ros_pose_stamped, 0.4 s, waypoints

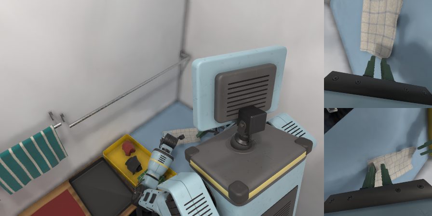R 446 -206 40, 21 49 -85, 15 84 52, 17. L 516 9 42, 53 -26 -81, -73 34 -59, 17. Base. Camera -122 456 1099, 60 -39 -70, -52 -85 2
right_pose: {position: {x: 0.4461, y: -0.2060, z: 0.0400}, orientation: {x: 0.101, y: 0.956, z: 0.263, w: 0.081}}
right_gripper: {position: 0.0168}
left_pose: {position: {x: 0.5162, y: 0.0087, z: 0.0421}, orientation: {x: -0.510, y: 0.802, z: -0.264, w: 0.164}}
left_gripper: {position: 0.0168}
base: {forward: 0.0000, left: 0.0000, turn_left: 0.000}

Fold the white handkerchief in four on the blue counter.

right_pose: {position: {x: 0.4419, y: -0.2153, z: 0.0617}, orientation: {x: 0.101, y: 0.956, z: 0.262, w: 0.081}}
right_gripper: {position: 0.0198}
left_pose: {position: {x: 0.5014, y: 0.0162, z: 0.0717}, orientation: {x: -0.510, y: 0.802, z: -0.264, w: 0.164}}
left_gripper: {position: 0.0198}
base: {forward: 0.0001, left: 0.0001, turn_left: 0.000}
